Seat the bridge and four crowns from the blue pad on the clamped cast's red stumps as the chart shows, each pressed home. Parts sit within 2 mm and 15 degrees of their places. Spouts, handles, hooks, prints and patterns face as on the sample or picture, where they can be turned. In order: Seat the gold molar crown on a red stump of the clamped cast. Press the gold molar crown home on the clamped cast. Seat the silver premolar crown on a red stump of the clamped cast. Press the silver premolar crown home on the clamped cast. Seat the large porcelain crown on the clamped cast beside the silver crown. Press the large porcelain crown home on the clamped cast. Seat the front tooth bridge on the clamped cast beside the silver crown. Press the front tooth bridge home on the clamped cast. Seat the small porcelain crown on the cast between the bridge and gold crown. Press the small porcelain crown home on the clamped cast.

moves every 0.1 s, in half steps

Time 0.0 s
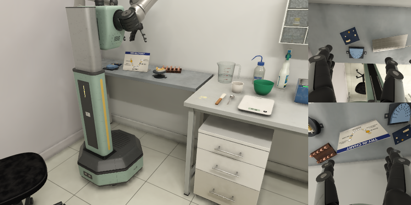C525 R465578747500600499417501556126t500425645i523574647m500574647r477574647e504486687 L416577774500600500583500445126t500576645i523426647m500426647r477426647e345484764

R501498496 L501498496
B498497500
B494488499
B488475497
B482463496
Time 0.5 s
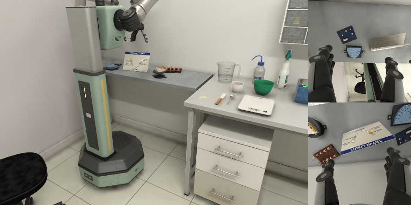C525 R467578743501600498417502556126t500425645i523574647m500574647r477574647e507486682 L419577770501600499583499444126t500576645i523426647m500426647r477426647e348484760

B477454495
L504494491 B474448494
B472444494
B472444495
B474448495
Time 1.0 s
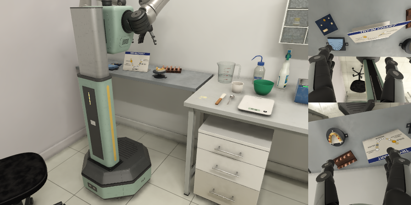C525 R487578710500600499418501558126t500425645i523574647m500574647r477574647e523486652 L439576738500600500582500442126t500576645i523426647m500426647r477426647e366484733

B478454495
B481461495
R497500501 B486472497
B491483498
hold
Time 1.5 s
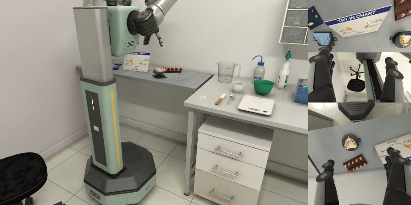C525 R498578693500600499419500559126t500425645i523574647m500574647r477574647e534486633 L450576721500600501581500441126t500576645i523426647m500426647r477426647e378484716

hold
hold
hold
hold
hold
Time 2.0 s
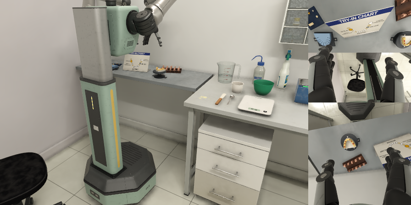C525 R496578694500600499419501559126t500425645i523574647m500574647r477574647e533486633 L449577723501600500581500441126t500576645i523426647m500426647r477426647e377484716

hold
hold
hold
Li500499500r500499500
Li500493497r500493497
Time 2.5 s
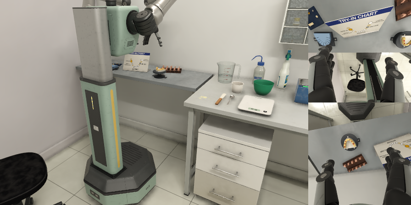C525 R496578695500600499419501559126t500425645i523574647m500574647r477574647e533486633 L449577723501600500581500441126t500576645i523425646m500426647r477425646e377484716

Li500486493r500486493
Li500482490r500482490
Li500479487r500479487
Li500485489r500485489
Li500490492r500490492
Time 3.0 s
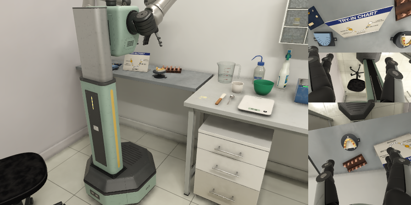C525 R497578694500600499419501559126t500425645i523574647m500574647r477574647e533486633 L449577723500600500581500441126t500576645i523401632m500426647r477401632e377484716

hold
hold
R513484477e504478478 Lt500497500m500503500
R526470457e515462457 Lt500494500m500506500
R535456439e531464439 Lt500491500m500509500
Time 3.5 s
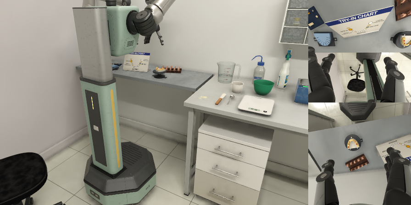C525 R500574689501600499419501559126t500425645i523574647m500574647r477574647e535481628 L449577723501600500581500441123t500571645i523398629m500431647r477398629e377484716

R544450427e541470430 Lt500490500m500510500
R548446422e540470421 Lt500490500m500511500
R548448422e524458413 Lt500492500m500511500
R548448424e517460410 Lt500493500m500511500
R546446424 Lt500494500m500511500
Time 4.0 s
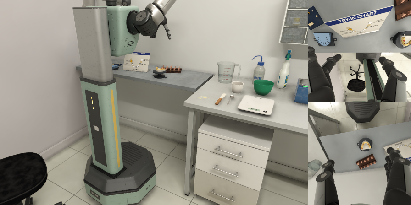C525 R513560669500600499419500559126t500425645i523574647m500574647r477574647e544471605 L449577723500600500581500441094t500559646i523398629m500447647r477398629e377484716

R546446424e512474410 Lt500494499m500511498
R547448426e500468408 Lt500493499m500511494
R548446424e500478409 Lt500492499m500511490
R545448425499500497500e503490417 Lt500491500m500511487
R547446422e503496417 Lt500491497m500510489
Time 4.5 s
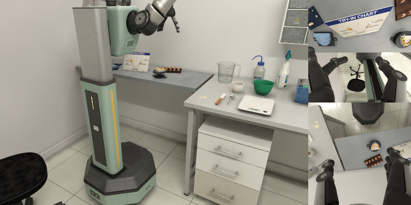C525 R525546649500600500419501559126t500425645i523574647m500574647r477574647e546466579 L449576723500600500581500441065t500549645i523398629m500466635r477398629e377484716

R544450427e499500426 Lt500491494m500510494
R536460441e496500445 Lt500491491m500509498
R525472460e489492463 L499498497t500491488m500503499
R513484479e488490482 Lt500490489m500504500
Lt500490492
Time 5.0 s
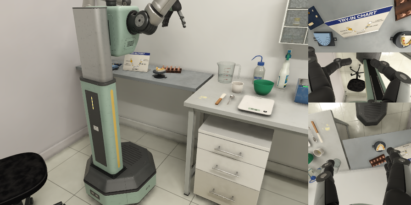C525 R532538637500600499419501559126t500425645i523574647m500574647r477574647e545465564 L449576722500600500581500441040t500533631i523398629m500475631r477398629e377484716

R498498499 Lt500492497
Lt500493499
Lt500504503m500505498
Lt500497500m500500499
R497498497 L500496496t500497500
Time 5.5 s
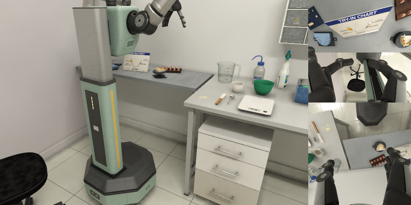C525 R532538638501600499419501559126t500425645i523574647m500574647r477574647e545465564 L449576722500600500581500441032t500528630i523398629m500478630r477398629e377484716

R497498497 L498496495
hold
R499498497
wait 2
L486510518500484500500t500497500m500503501
L473522541502464501500t500496500m500505501
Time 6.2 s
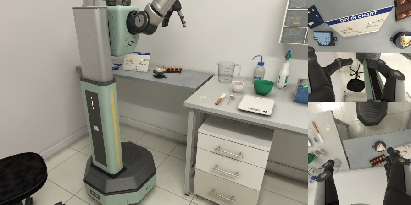C525 R532538637501600499419501559126t500425645i523574647m500574647r477574647e545465564 L448577724500600500584500445030t500525629i523398629m500477630r477398629e376484716

L458532561501448503500m500505500
L452538571501436503500t500496500m500505500
L448542576501432503500m500504500
L447544578501430503500t500497500e482532512
L449546572501432503500t500497500e489530511
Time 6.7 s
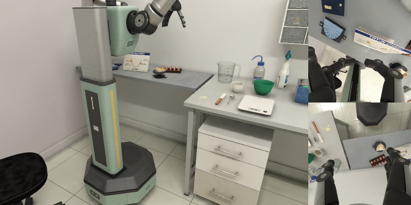C525 R532538638501600499419501559126t500425645i523574647m500574647r477574647e545465564 L436588743498600499600502500018t500520630i523398629m500484631r477398629e370494720

L452548571501432503500t500499498m500504498e493534512
L450552571501432503500t500496497i500504504m500509496r500504504e494542515
L448552570501432503500t500498499i500499500m500501500r500499500e499538514
L446554569501430503500m500497501e499544514
L446554569501430503500t500500501e500552515
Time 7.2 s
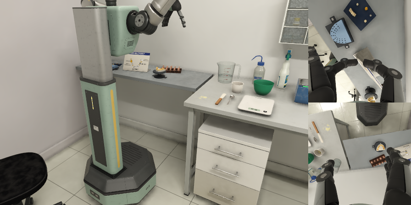C525 R532538638501600499419501559126t500425645i523574647m500574647r477574647e545465564 L423602763497600497580504560011t500517628i523398630m500488630r477398630e369504723

L447556567501432503500e505552515
L448556565499434502500
L453550559500440500500
L462542547502450501500
L472528532502470501500e516532509
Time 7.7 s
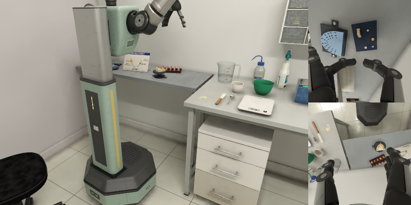C525 R532538638501600499419501559126t500425645i523574647m500574647r477574647e545465564 L410616780498600494534506594014t500517629i523398630m500485630r477398630e371516727

L484516519e510528506
L491506507
L497500501
R500500496
hold
hold
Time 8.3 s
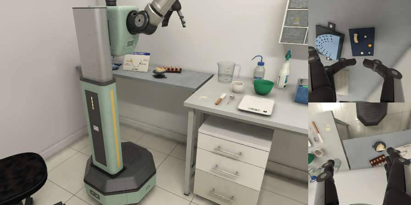C525 R532538637501600499419501559126t500425645i523574647m500574647r477574647e545465563 L407619783499600495530505595014t500517629i523398630m500485630r477398630e372520727

hold
hold
hold
hold
L501498496
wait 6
L499506502500484500500
L499514508500464500500
L499522514502448501500
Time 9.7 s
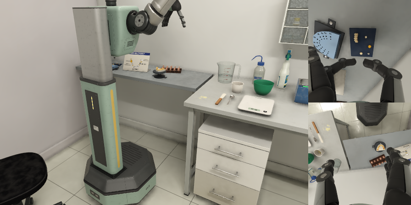C525 R532538637501600499419501559126t500425645i523574647m500574647r477574647e545465563 L408621784499600494518506598014t500517629i523398630m500485630r477398630e373521728

L497526518502438501500
L499528519502434501500
L499528519500434500500
L498528516500434500500
L497530514502434501500
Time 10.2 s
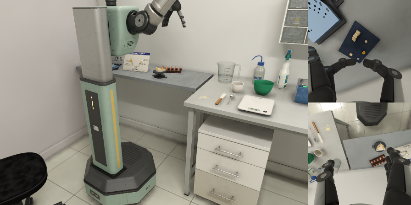C525 R532538637501600499419501559126t500425645i523574647m500574647r477574647e545465563 L407629789502600495459506591014t500517629i523398630m500485630r477398630e378530729

L498528510502442501500
L500524506502450501500
L500516500502464501500
L499510497500478500500
L499504497500490500500
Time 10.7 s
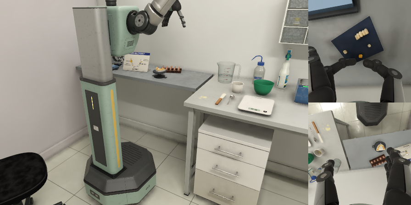C525 R532538637501600499419501559126t500425645i523574647m500574647r477574647e545465563 L407635791504600496426505567014t500517629i523398630m500485630r477398630e380536729

hold
hold
hold
hold
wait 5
L499478491
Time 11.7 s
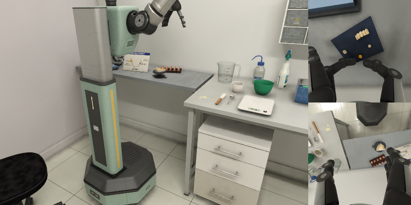C525 R532538637501600499419501559126t500425645i523574647m500574647r477574647e545465563 L407635791504600496425505566014t500517629i523398630m500485630r477398630e380536729

L500458485
L499448482
L497446481
L499456487
L501472492
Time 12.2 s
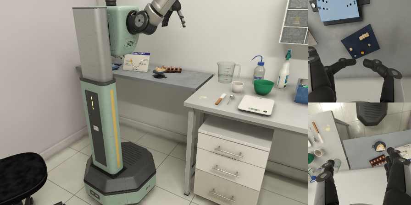C525 R532538637501600499419501559126t500425645i523574647m500574647r477574647e545465563 L406623788504600497425505566014t500517629i523398630m500485630r477398630e372529728

L500486496
Le505492504
hold
hold
hold
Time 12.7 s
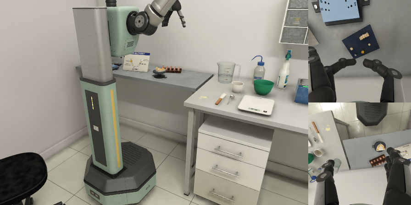C525 R532538637501600499419501559126t500425645i523574647m500574647r477574647e544466563 L407622788504600496425505566014t500517629i523398630m500485630r477398630e371528728

hold
hold
L501498496
hold
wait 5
L501516503501498498500
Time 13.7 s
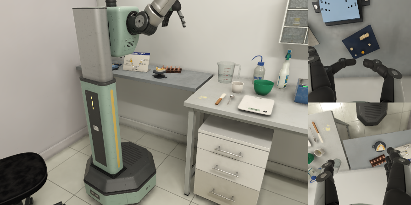C525 R532538637501600499419501559126t500425645i523574647m500574647r477574647e544466563 L407622788504600496425505566014t500517629i523398630m500485630r477398630e371528728

L501536509
L502548512500498500500
L502548512
L501538507502498501500
L501522503
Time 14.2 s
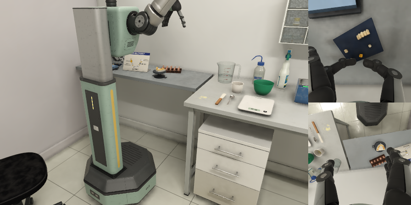C525 R532538638501600499419501559126t500425645i523574647m500574647r477574647e544466563 L407634791504600496424505565014t500517629i523398630m500485630r477398630e378535729

L500508500
L499502497
hold
hold
hold
L501496496
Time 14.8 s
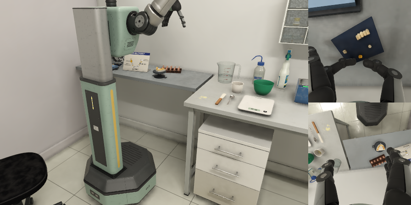C525 R532538637501600499419501559126t500425645i523574647m500574647r477574647e544466563 L407635791504600497424505565014t500517629i523398630m500485630r477398630e379536729

hold
hold
hold
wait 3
L499478491
L497460486
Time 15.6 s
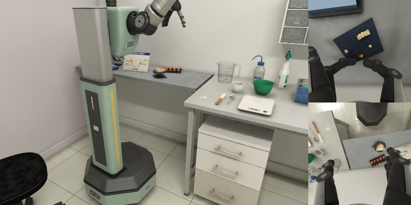C525 R532538638501600499419501559126t500425645i523574647m500574647r477574647e544466563 L407633791504600497424505565014t500517629i523398630m500485630r477398630e377535729

L496448483
L497446481
L499454487
L499472493
L501486496
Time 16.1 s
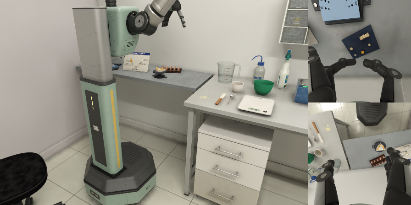C525 R532538637501600499419501559126t500425645i523574647m500574647r477574647e544466563 L406622788504600497424505565014t500517629i523398630m500485630r477398630e371529728

hold
hold
hold
hold
hold
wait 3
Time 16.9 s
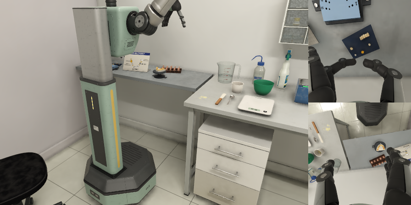C525 R532538637501600499419501559126t500425645i523574647m500574647r477574647e544466563 L407622788504600497424505565014t500517629i523398630m500485630r477398630e371528728

hold
L499516502
L501536509
L502548512
L504548512
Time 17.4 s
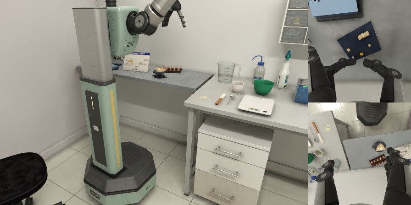C525 R532538637501600499419501559126t500425645i523574647m500574647r477574647e544466563 L407630790504600497424505565014t500517629i523398630m500485630r477398630e375532728

L503538508
L502524501
L499510497
hold
hold
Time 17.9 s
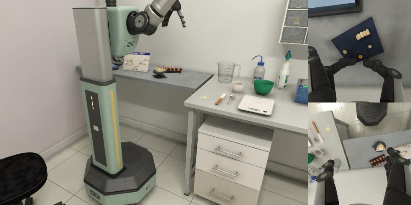C525 R532538637501600499419501559126t500425645i523574647m500574647r477574647e544466563 L407635791504600497424505565014t500517629i523398630m500485630r477398630e378536729

hold
hold
hold
hold
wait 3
L499478491
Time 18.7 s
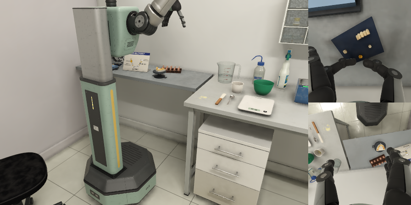C525 R532538637501600499419501559126t500425645i523574647m500574647r477574647e544466563 L407635791504600497424505565014t500517629i523398630m500485630r477398630e378536729

L497458486
L497446481e475466498
L497446481
L499458487
L499472491
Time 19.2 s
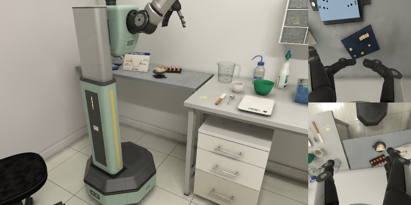C525 R532538637501600499419501559126t500425645i523574647m500574647r477574647e545465564 L406623788504600497424505565014t500517629i523398630m500485630r477398630e371529728

L501484496
hold
hold
hold
hold
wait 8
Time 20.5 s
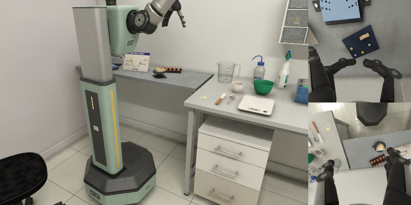C525 R532538637501600499419501559126t500425645i523574647m500574647r477574647e545465564 L406622788504600497424505565014t500517629i523398630m500485630r477398630e371528728

L501516503
L503536510
L504548512
L502548512
L501538507
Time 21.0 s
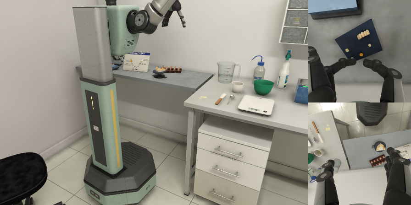C525 R532538638501600499419501559126t500425645i523574647m500574647r477574647e545465564 L407633791504600496424505565014t500517629i523398630m500485630r477398630e377534729

L499524502500500500500
L499510497
hold
hold
hold
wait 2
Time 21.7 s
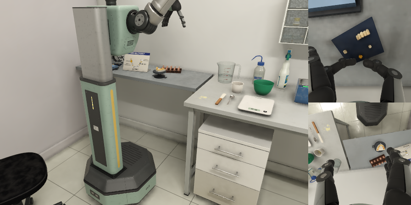C525 R532538637501600499419501559126t500425645i523574647m500574647r477574647e545465563 L407635791504600496424505565014t500517629i523398630m500485630r477398630e379536729

hold
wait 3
L499478491
L499458487
L499446482
L497446481
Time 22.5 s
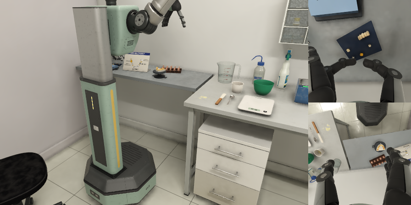C525 R532538637501600499419501559126t500425645i523574647m500574647r477574647e545465564 L407629789504600497424505565014t500517629i523398630m500485630r477398630e374532728

L497456486
L499470491
hold
L501496498
L501498498
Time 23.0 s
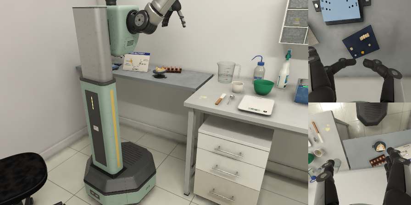C525 R532538637501600499419501559126t500425645i523574647m500574647r477574647e545465564 L406622788504600496424505565014t500517629i523398630m500485630r477398630e371529728

hold
hold
hold
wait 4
L502516501
L502536505
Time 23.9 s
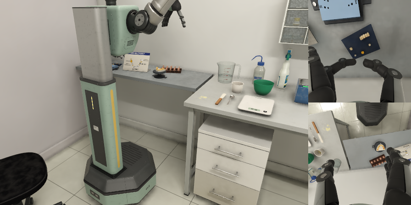C525 R532538637501600499419501559126t500425645i523574647m500574647r477574647e545465564 L407625788504600496424505565014t500517629i523398630m500485630r477398630e372529728

L501548509
L501546509
L501546507
L501542507
L499528504
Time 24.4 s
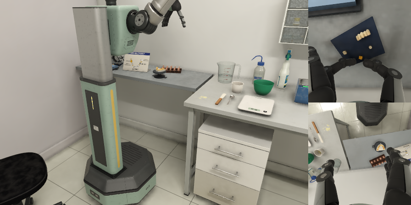C525 R532538637501600499419501559126t500425645i523574647m500574647r477574647e545465564 L407638791504600496424506565014t500517629i523398630m500485630r477398630e380537729

L500514500
L501508498
L501506496
L500504496
L500502496
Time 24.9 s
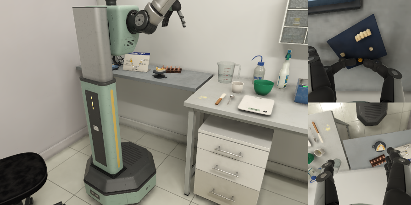C525 R532538637501600499419501559126t500425645i523574647m500574647r477574647e545465563 L407640791504600496424505565014t500517629i523398630m500485630r477398630e381539729

hold
hold
L499498497
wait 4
Lt500496500m500503500r500499499
Lt500494500m500505500
hold
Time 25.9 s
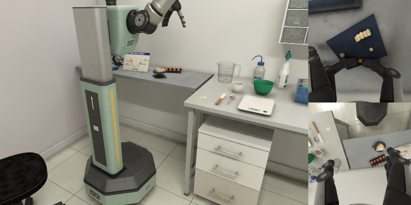C525 R532538637501600499419501559126t500425645i523574647m500574647r477574647e545465564 L407640791504600496424505565008t500513629i523398630m500488630r477399631e382539729

Lt500496500m500505500
Lt500497500m500505500
Lt500501500m500501500
Lt500498498i500501500m500505497r500500499
Lt500495496i500503503m500509494r500503502
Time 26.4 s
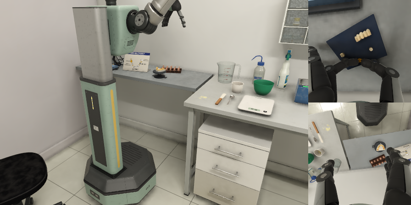C525 R532538637501600499419501559126t500425645i523574647m500574647r477574647e545465564 L407640791504600496424505565004t500512629i523400632m500490631r477400632e382539729

Lt500493495i500506505m500511493r500506505
Li500507505r500506504
L501494496t500492496i500507505m500512493r500504503
L501488496i500507505r500503502
L499480497t500492495i500507504r500501501
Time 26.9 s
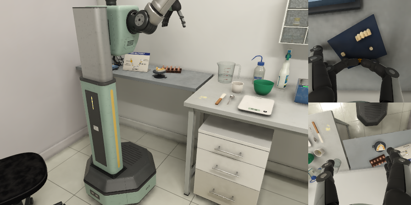C525 R532538637501600499419501559126t500425645i523574647m500574647r477574647e545465564 L407639791504600496424505565004t500512629i523410639m500490631r477411640e381539729

L499474497
L499474497i500505503
L500476496i500506503
L500482496
hold
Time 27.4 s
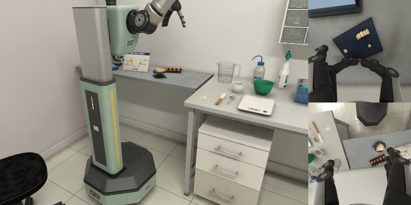C525 R532538637501600499419501559126t500425645i523574647m500574647r477574647e545465563 L407634791504600496424505565004t500512629i523419644m500490631r477411640e379536729

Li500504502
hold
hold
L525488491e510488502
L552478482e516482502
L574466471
